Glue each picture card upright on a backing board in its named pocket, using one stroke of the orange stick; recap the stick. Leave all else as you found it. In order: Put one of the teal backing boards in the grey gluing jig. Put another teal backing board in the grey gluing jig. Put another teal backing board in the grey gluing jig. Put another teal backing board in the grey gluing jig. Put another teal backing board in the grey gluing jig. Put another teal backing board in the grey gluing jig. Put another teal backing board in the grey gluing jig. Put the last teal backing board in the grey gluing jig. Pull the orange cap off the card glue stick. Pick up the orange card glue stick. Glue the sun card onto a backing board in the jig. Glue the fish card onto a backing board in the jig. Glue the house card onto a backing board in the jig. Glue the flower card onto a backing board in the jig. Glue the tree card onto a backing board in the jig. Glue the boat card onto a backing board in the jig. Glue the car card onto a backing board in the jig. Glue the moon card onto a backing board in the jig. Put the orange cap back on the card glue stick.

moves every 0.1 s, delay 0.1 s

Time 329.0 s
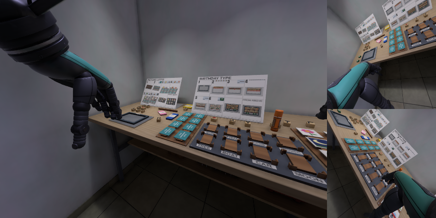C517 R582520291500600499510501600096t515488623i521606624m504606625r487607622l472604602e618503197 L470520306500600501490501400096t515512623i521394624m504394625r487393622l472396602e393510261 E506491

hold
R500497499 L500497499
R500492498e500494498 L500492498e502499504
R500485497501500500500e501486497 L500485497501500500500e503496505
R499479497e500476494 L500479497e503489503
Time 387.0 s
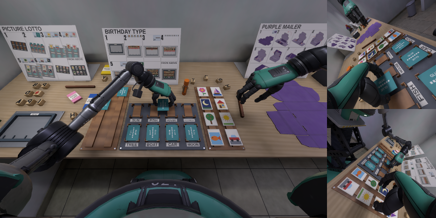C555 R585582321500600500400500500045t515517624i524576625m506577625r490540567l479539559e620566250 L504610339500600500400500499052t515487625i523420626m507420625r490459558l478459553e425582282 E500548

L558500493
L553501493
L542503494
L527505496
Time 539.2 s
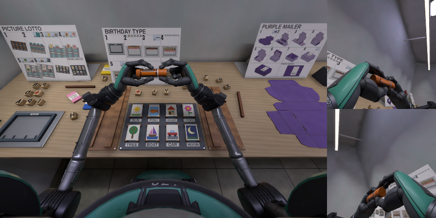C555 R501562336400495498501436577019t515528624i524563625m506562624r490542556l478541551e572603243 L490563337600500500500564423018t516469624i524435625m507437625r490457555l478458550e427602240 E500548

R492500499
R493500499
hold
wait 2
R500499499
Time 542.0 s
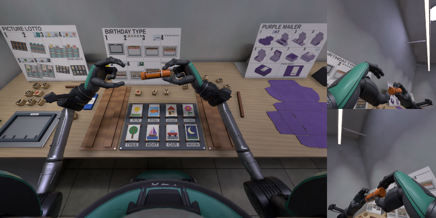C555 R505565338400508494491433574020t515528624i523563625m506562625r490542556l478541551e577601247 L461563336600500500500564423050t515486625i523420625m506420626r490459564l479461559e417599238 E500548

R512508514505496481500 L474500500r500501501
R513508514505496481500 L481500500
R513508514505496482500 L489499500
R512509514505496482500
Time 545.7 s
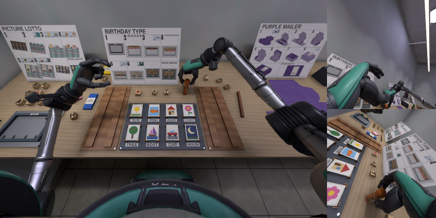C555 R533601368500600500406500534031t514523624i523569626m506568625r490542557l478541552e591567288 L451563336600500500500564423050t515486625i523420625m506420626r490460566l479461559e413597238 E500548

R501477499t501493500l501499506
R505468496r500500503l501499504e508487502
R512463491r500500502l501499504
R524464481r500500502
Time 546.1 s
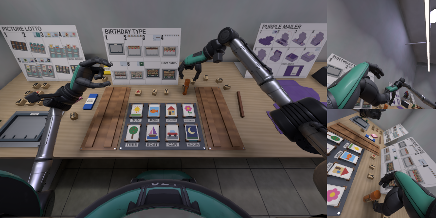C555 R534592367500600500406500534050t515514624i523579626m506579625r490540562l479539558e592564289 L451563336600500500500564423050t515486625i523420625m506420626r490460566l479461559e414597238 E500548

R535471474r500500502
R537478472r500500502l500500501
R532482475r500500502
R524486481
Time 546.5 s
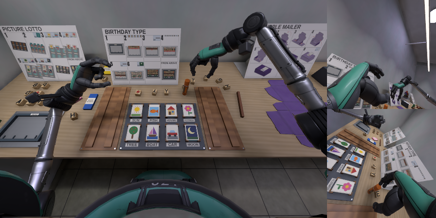C555 R547581358500600500406499534050t515514624i523579626m506580625r490540565l479539559e603561283 L451563337600500500500564423050t515486625i523420625m506420626r490460566l479461559e413597238 E500548

R518490487
R510495493
hold
R500500499
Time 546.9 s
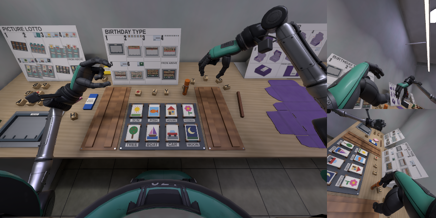C555 R553577353500600500406500534050t515514624i523579626m506580625r490540566l479539560e609559278 L451563337600500500500564423050t515486625i523420625m506420626r490460566l479461559e413597238 E500548

hold
hold
hold
hold
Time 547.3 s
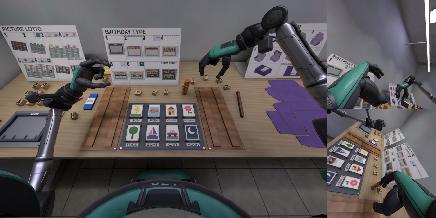C555 R553577353500600500406500534050t515514624i523579626m506580625r490540566l479539560e609559278 L451563337600500500500564423050t515486625i523420625m506420626r490460566l479461559e413597238 E500548

hold
hold
hold
hold
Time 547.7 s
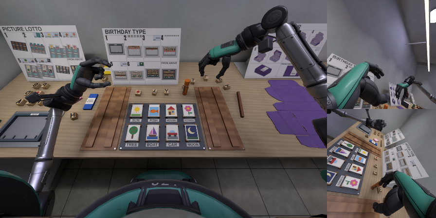C555 R553577353500600500406500534050t515514624i523579626m506580625r490540566l479539560e609559278 L451563337600500500500564423050t515486625i523420625m506420626r490460566l479461559e413597238 E500548

done
